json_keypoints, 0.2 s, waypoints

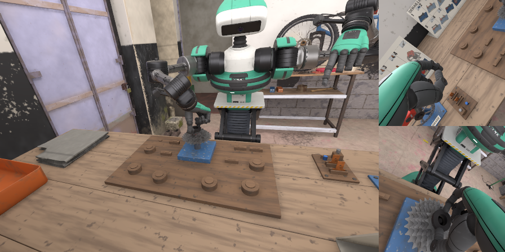R 484 -135 117, 1 0 -100, -97 26 0, 19, tips 17 23 106, 17 70 107, 7 44 69, -10 40 61, -21 40 56. L 395 300 281, 0 -1 -100, -91 42 0, 0, tips 33 -78 94, 29 -110 122, 6 -40 64, -10 -38 59, -22 -37 54. Base. Camera 1054 43 421, -85 -31 -43, -29 95 -10
{"right": {"points": [483.1, -135.6, 237.2, 502.6, -140.3, 117.3, 464.7, -130.3, 117.1], "thumb": [16.8, 22.6, 106.3], "index": [17.5, 70.1, 106.9], "middle": [6.6, 43.6, 68.6], "ring": [-10.1, 40.4, 61.1], "little": [-20.9, 39.8, 55.5]}, "left": {"points": [395.5, 301.1, 401.0, 386.1, 304.3, 281.0, 404.2, 295.8, 281.1], "thumb": [32.6, -78.2, 94.3], "index": [28.6, -109.7, 121.7], "middle": [5.7, -40.3, 64.3], "ring": [-9.9, -37.9, 58.6], "little": [-21.9, -37.0, 54.3]}, "base": [0.0, 0.0, 0.000]}

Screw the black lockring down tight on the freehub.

{"right": {"points": [482.6, -135.2, 236.9, 492.5, -143.4, 117.0, 474.1, -127.3, 116.9], "thumb": [17.7, 35.3, 102.2], "index": [19.0, 59.0, 102.8], "middle": [6.6, 43.6, 65.6], "ring": [-10.1, 40.9, 58.4], "little": [-20.9, 39.7, 53.5]}, "left": {"points": [395.8, 300.7, 401.4, 386.5, 303.8, 281.4, 404.6, 295.3, 281.5], "index": [28.8, -110.3, 121.2], "middle": [5.7, -39.7, 64.4], "ring": [-10.0, -37.4, 59.2], "little": [-21.7, -37.1, 54.3]}, "base": [0.4, -0.3, 0.000]}
